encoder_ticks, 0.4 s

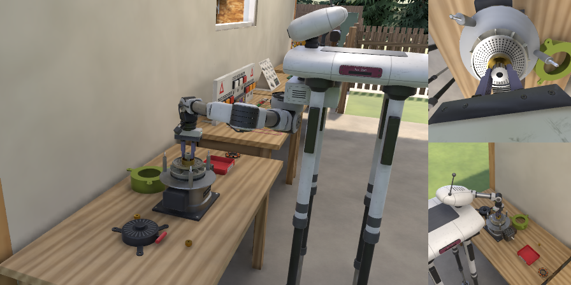R joints -82 104 90 122 78 83 -136, 622 137 234, 0 0 -100, 99 10 0, 31. Torso joints 667. Base. Camera -17 1576 850, 32 -89 -33, -94 -35 3
1120,3235,3069,3440,2933,2989,501,31,667,0,0,2048

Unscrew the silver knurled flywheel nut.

1118,3252,3078,3446,2929,2970,224,41,668,0,0,2048
